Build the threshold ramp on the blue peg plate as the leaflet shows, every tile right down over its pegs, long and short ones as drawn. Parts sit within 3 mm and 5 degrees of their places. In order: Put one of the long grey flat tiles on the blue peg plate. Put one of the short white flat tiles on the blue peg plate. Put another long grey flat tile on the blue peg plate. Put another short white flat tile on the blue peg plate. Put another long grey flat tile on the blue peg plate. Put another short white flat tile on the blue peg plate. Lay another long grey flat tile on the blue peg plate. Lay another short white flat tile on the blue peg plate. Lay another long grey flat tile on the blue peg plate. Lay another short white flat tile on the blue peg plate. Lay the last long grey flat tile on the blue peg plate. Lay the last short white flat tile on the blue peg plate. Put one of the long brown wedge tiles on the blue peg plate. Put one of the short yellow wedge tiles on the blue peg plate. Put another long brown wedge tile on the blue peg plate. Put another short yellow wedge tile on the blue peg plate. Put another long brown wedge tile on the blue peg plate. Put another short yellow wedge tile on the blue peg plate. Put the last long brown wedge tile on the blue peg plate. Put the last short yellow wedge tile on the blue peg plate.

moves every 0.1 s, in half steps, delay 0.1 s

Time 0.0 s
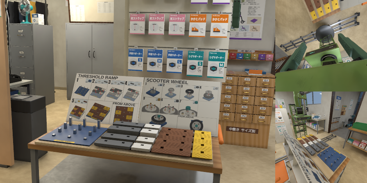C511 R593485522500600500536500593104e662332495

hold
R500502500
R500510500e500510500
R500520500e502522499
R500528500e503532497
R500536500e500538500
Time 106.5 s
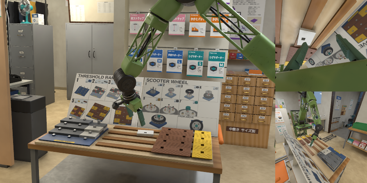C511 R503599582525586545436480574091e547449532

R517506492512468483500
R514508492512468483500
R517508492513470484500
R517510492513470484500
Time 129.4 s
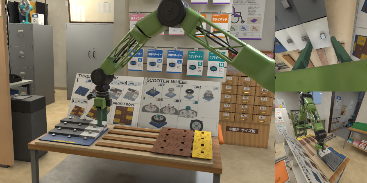C511 R458608588500600500523500597060e538470552

R500482500
R503464500
R517456499
R536460497502500499506
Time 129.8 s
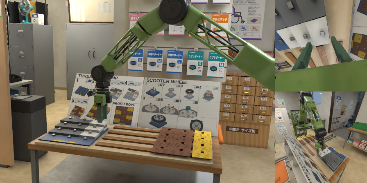C511 R459602588500600500523500597060e541465551

R563472496503500497500
R589488493504500499500
R600498494506500498500
R605498493506500498500
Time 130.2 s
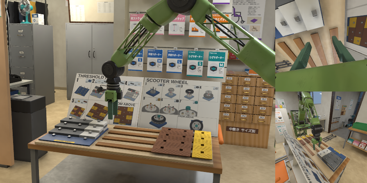C511 R477598587501600504523496597066e550453549

R605500493506500498500
R606498494506500498500
R603498494507500497500
R603500491507500497500
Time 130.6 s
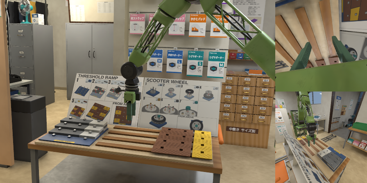C511 R501598586501600509523491597066e561442548

R603500491507500497500
R603498494507500497500
R603498494507500497500
R603500494506500498500
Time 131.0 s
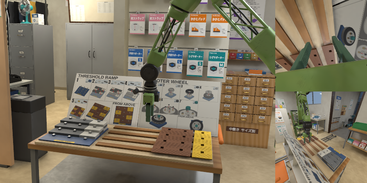C511 R524598584503599515523485596066e570434547

R605502493506500498500
R600504494505500496500
R585514494505500496500
R566524496
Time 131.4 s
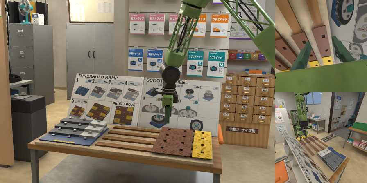C511 R545599582504598519522481596066e577429549

R550532496502502499500
R532538498502502499500
R514538499502500499500
R506526501
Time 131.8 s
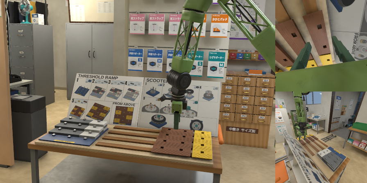C511 R553607582505598520523480595066e574433553

R503512500
hold
hold
hold
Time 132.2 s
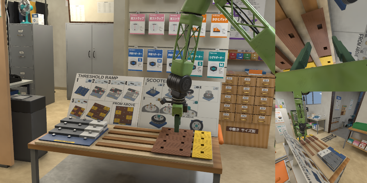C511 R553609582505598520523479595066e573434554

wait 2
R500510500
R500520500
R498524501
R500520500
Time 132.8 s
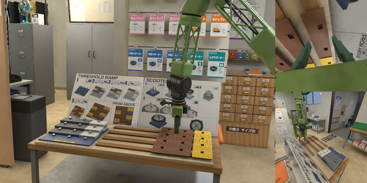C511 R553612582505598520523479595066e571437556

R500514500
R500508500
hold
hold
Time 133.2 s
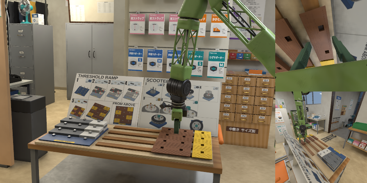C511 R553614582505598520523479595066e569439557

hold
R500500500502500499460
R500500500502500499460
R500500500500500500460
hold
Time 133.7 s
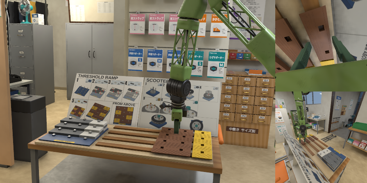C511 R553614582505598521523479595066e569439556

hold
hold
R500500500500500500460
R500500500500500500490
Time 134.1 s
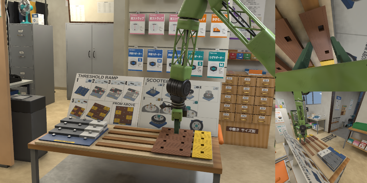C511 R553614582505598520523479595057e569439556

R500500500500500500490
R500500500500500500490
R500490500
R500472500
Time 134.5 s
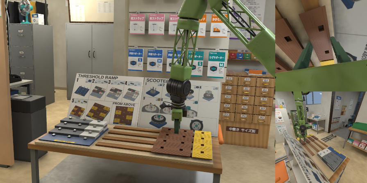C511 R553614582505598520523479595056e570438556

R497456500
R488448502
R478446502
R457452504
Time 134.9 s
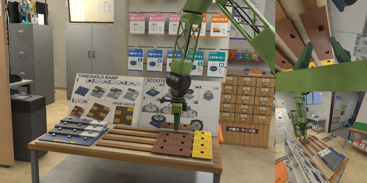C511 R551604582505598520523479595056e576430551

R434462507
R413476510
R405486512
R398496513
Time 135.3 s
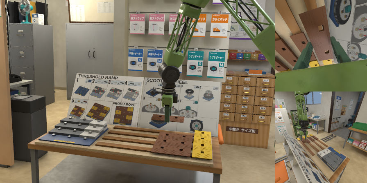C511 R536597584506598520523479595056e573431546

R396500511
R396500511
R398500513
R398500513
